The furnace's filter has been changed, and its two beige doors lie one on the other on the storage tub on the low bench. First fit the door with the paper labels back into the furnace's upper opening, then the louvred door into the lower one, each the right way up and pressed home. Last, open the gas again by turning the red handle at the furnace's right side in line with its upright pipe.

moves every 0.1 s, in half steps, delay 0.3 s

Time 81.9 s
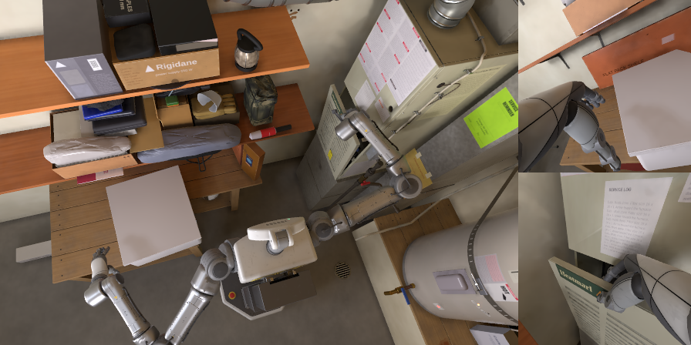C567 R627803456485585550586486550000t518546633i525566634m506560634r489556628e674773356 L359875288508597523556515419104t509510633i525388635m506387635r489387631e436840200

R495500496502500496500t500501499i500500499r500502500
R495500496t500497499i500504500m500505500r500505500
R496500498500500497500t498488500i500511501m500509501r500511502
R499500498500500497500t497482500i500515502m500511501r500513502
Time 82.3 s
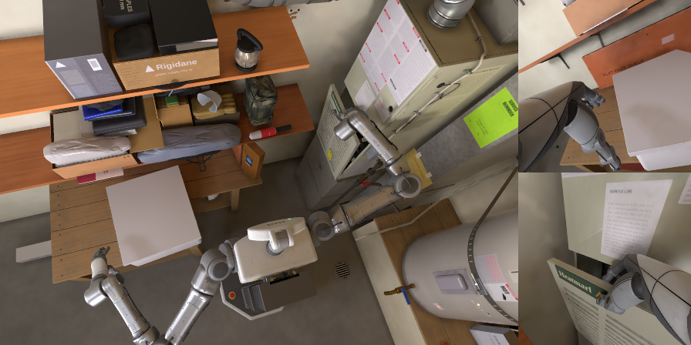C567 R627802457487585551586483549005t517543634i525568634m506561634r489557629e674773357 L359875288508597523556515419104t509510633i525388635m506387635r489387631e436840200

R499498498500500497500t497479500i500514501m500512501r499514502
R499498498500500497500t497481498i500511500m500512500r499514501
R499498498502500496500t497483498i500510500m500511500r499513501
R499498496t498486498i500510500m500511500r500512500
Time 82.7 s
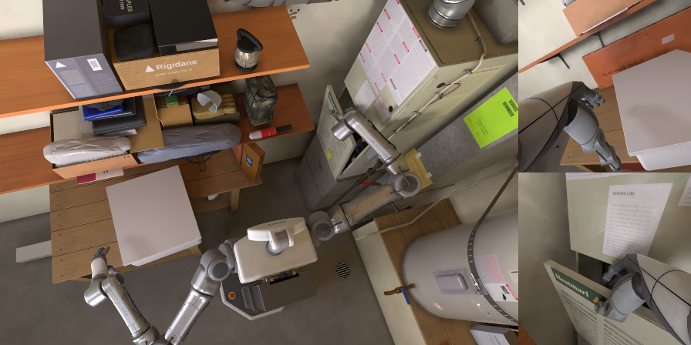C567 R626803457489585552585482549027t515530634i525578635m506570635r489568630e673772358 L359875288508597523556515419104t509510633i525388635m506387635r489387631e436840200

R499498496500500497500r500508500
Rt500498500i500502500
Rt500503501i500499500
Rt501506501i500498500
